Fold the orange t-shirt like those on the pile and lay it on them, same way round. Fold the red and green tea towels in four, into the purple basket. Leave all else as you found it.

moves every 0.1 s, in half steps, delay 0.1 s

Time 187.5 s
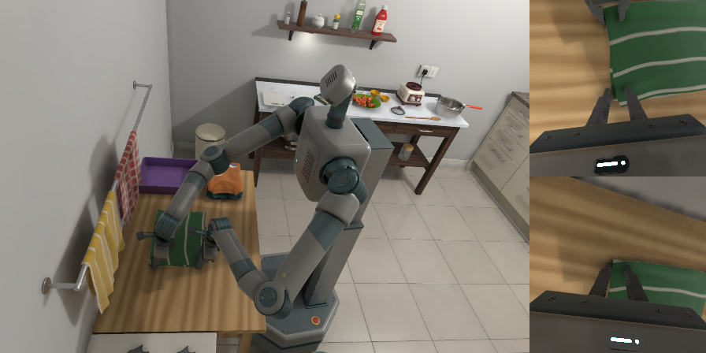C541 R429811459475596508487488598029e480726529 L472811462471595507488489599031e539743388

R500502504500502500497 L500502504502500500497
hold
R500502504500502502497 L500502504502500500497
R500504504
R500504504500500502497 L498504504500500500497
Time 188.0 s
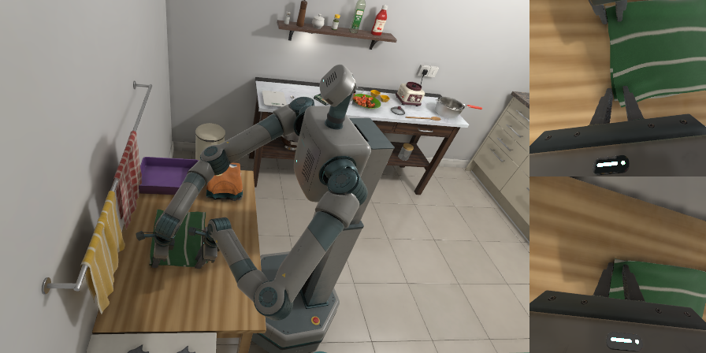C541 R429811459475596508488488599023e480726529 L472811462471595508488488599025e539743387

hold
R500502506502500500497 L500502504500500500497
hold
R500504506502500500497 L500502504502500502497
L500504504
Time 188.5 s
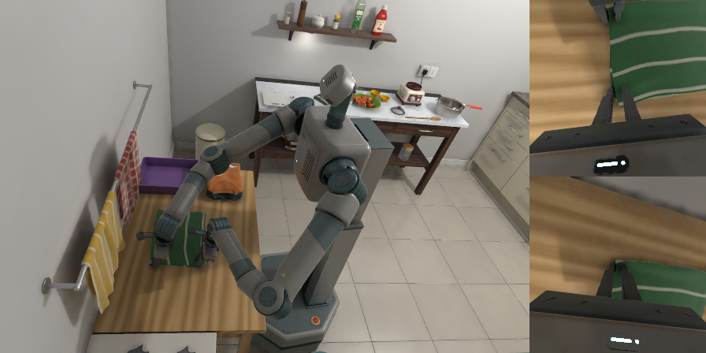C541 R429811459475596509488488599014e480726529 L472811462471596508488489599017e539743388

R500504504500500500497 L500504502502500502497
L500504502500500500500
R500502504500500500497 L500504502500500500497
hold
R500504506 L500504504502500500497
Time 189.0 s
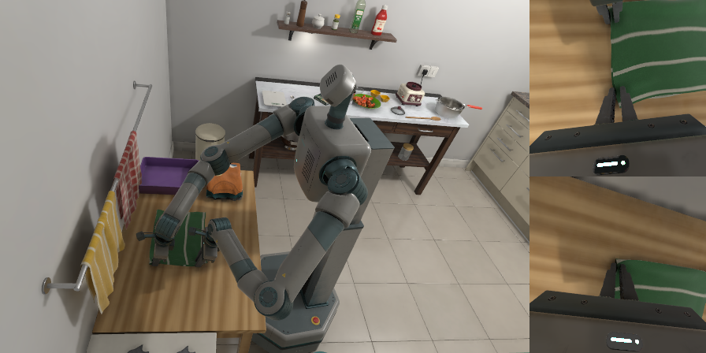C541 R429811459475596509488488599009e480726529 L472811462471595508488488599013e539743388

hold
L500502504500500500497
R500502504
L500504502
hold
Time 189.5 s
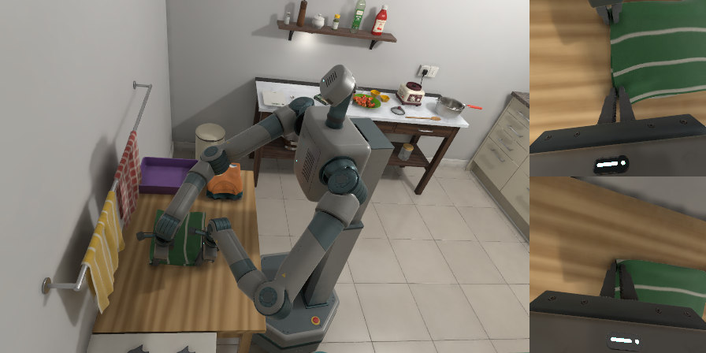C541 R429811459475596509488488599009e480726529 L471811462471595508488488599008e539743388

hold
R500504504
L502506502
hold
R500502504
hold
hold
R500504504
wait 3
R500504504500500500497 L502504502500500498497
R500504504500500500497
R500504506500500500497
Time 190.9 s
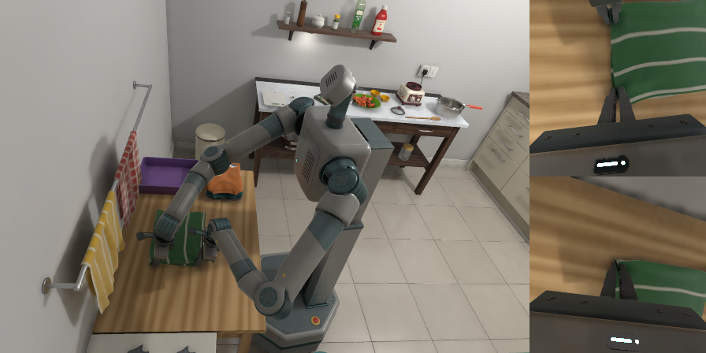C541 R429811459475596509488488598005e480726529 L471811462471595508488488599005e539743388

L502506500
L502506500500500500497
hold
hold
R500504504
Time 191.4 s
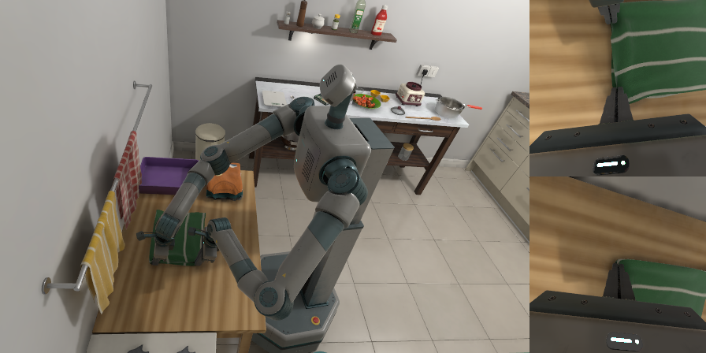C541 R429811459475596509488488598002e480726529 L471811462471595509488487598003e540743387

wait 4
R500498508 L502500504496500498500
R500490510498500500500 L500494508
R499480516494500500500 L501482516492500498500
R497468522492500498500 L499472522492500498500
R499460528492500498500 L499464528490500498500
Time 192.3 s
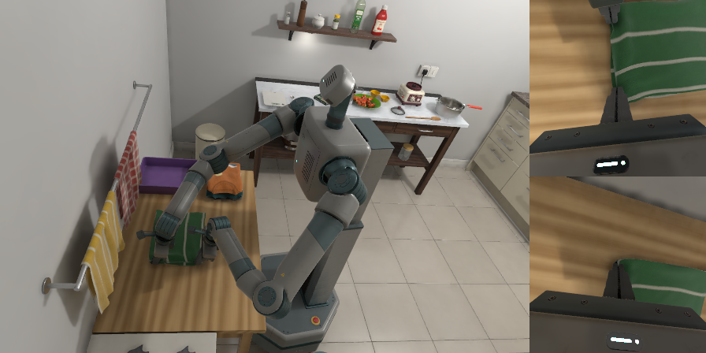C541 R429810460475596508488489599002e479726532 L471810463471596507488489599002e538743389

R499460532492500498500 L497462532490500498500
R500462536492500498500 L498462536492500498500
R498464538492502498500 L498464540492500498500
R496464540492500498500 L496466540492500498500
R498466542492500498500 L498468542492500498500
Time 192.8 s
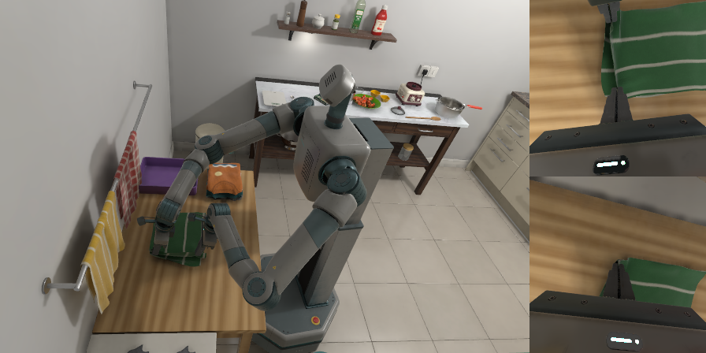C541 R428803467475597502488495599002e472724545 L471803470472596501488495599002e530742395

R498466542494500498500 L496468542492500500500
R498468542494500498500 L496466542492500500500
R496466540494500498500 L498466540492500500500
R496466540492500500500 L498466540492500498500
R498466540492500500500 L498466540492500498500e458482542
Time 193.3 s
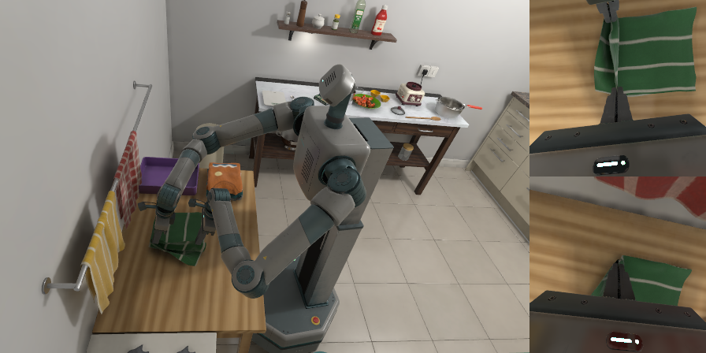C541 R427796475476597497488500599002e468723558 L470796478473596496488501599002e521740404

R498466540492500498500 L496466540
R498466538494500498500 L498466538494500500500
R498468534494500498500 L498468534494500498500e460470536
R499472528 L499474528494500500500e461464530
R499478520 L499478522496500500500e469464519
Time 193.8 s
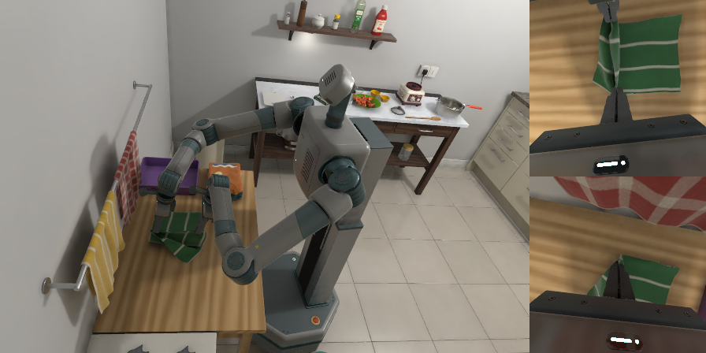C541 R426789483477597492488505599002e466721570 L469789486474596491488506599002e512737413

R501486512498500500500 Le482476511
R502494506
hold
hold
hold
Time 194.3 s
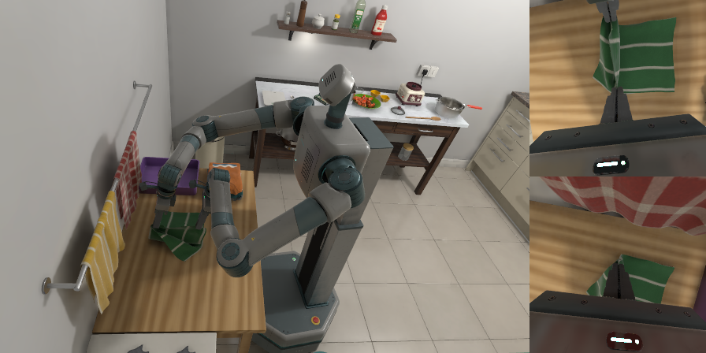C541 R426786486477597490488507599002e466720574 L468787489474596489488508599002e508732415

hold
hold
R502498500
R502498498
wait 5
R502494506 L502494504498500500500e492490504
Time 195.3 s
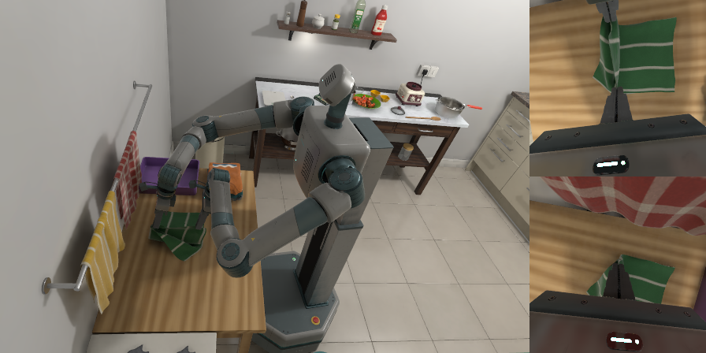C541 R426787486477597490488507599002e466720574 L468787489474596489488508599002e508732415

R502488510498500500500 L502490510e484478509
R501482518 L501484520e475464515
R501478524496500498500 L501480526498500500500e473464523
R499480532494500498500 L500478534496500498500e467460531
R500482534494500498500 L500482538496500498500e466458540
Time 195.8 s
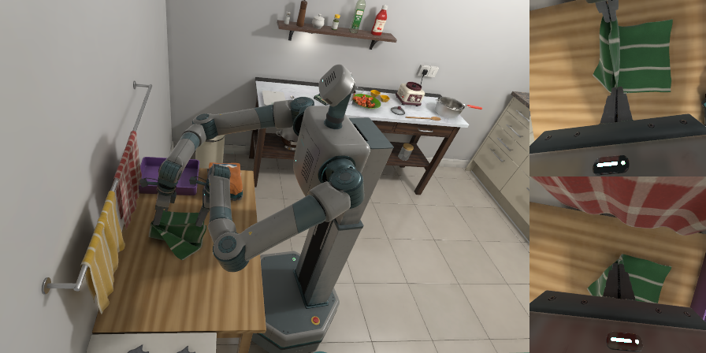C541 R426783489477597489488509599002e465719579 L468784493474596488488509599002e504726419

R498494538494502500500 L500492540496500500500e470468541
R500506536 L500502538496500500500
R500520536496500500500 L500516536
R500528534 L498526536496502500500
R498536534498500498500 L498534534
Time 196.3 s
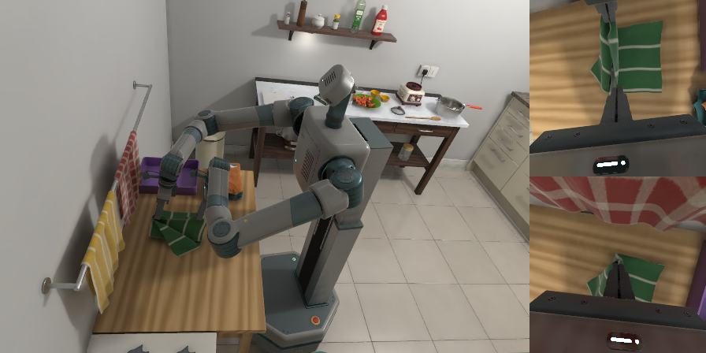C541 R425785497477596485488512599002e466721588 L467785501474596485488512599002e499723428

R498540534496500500500 L498540534496500500500
R498538534496500500500 L498540534
R498534534496500500500 L500538534496500500500
R500534534 L500534534
R499534532496500500500 L499534532
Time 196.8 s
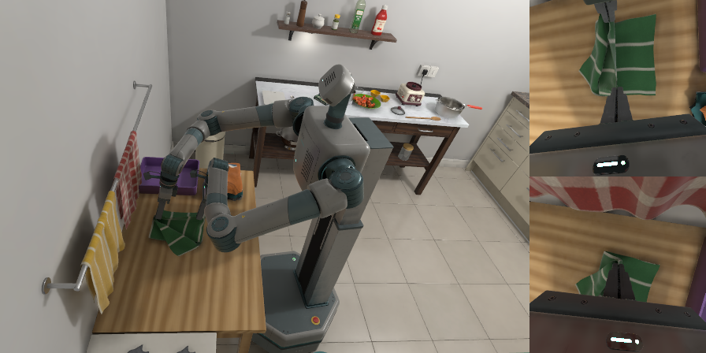C541 R424793504478596483488514598002e468724594 L466793508475595483488515598002e498727435

R499534532 L498534534498500500500
R499532532496500500500 L498532534496500500500
R498528534 L498530536
R498526536496500500500 L500528536496500500500
R498524536 L498524538
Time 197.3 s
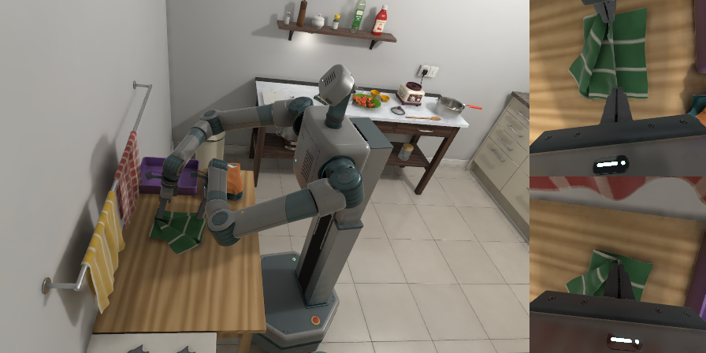C541 R423800511478596481488517598002e471728601 L466801515475595480488517598002e498731445

R498520540 L498522540e498506544
R496516542 L496518540
R498516542 L498516542
R498514540 L498512540
R498510534 L500510536
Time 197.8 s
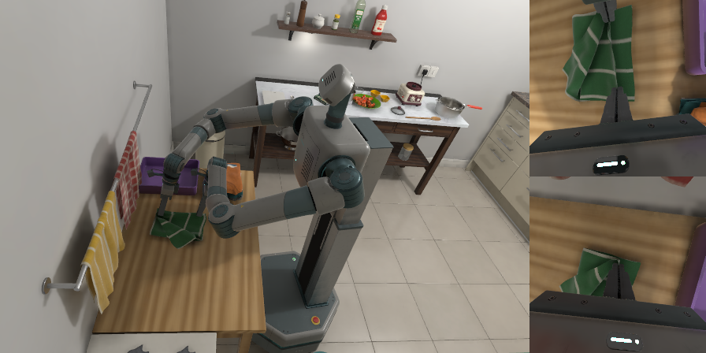C541 R422805520478595480488518598002e474730609 L465805524475595479488518598002e498733454

R497504528 L499506528
R499502520 L499504520
L500500510
hold
L502498502
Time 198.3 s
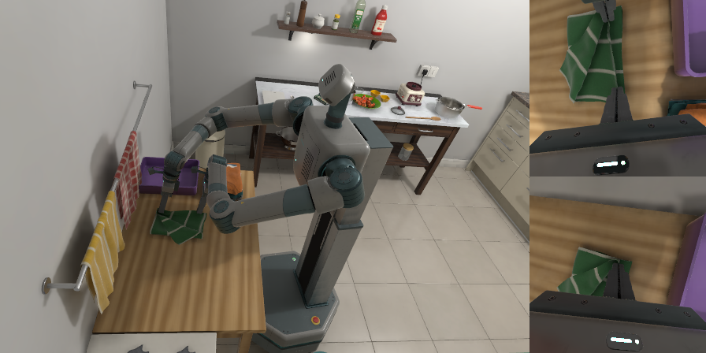C541 R421806525478595480488518598002e476730613 L464807529475595480488518598002e498734460

L502498500
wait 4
L502498496
R502496498
hold
hold
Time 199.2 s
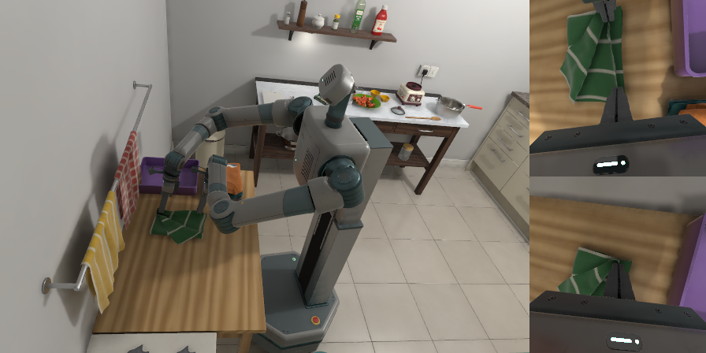C541 R421806525478595480488518598002e476730613 L464807529475595480488518598002e498734460

R504498498
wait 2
R502498504
R503500512 L502498502
R503500518502500500500
R503500518 L502498504
hold
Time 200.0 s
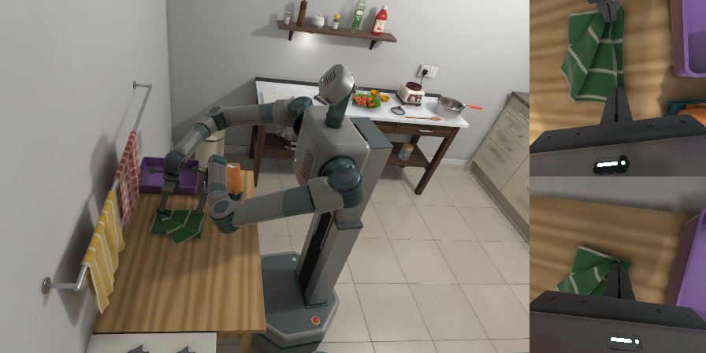C541 R422807527478596480488517598002e476730614 L464807530475595480488518598002e498734461

hold
R502498500
hold
hold
R502498500500500500516 L502498500500500500516
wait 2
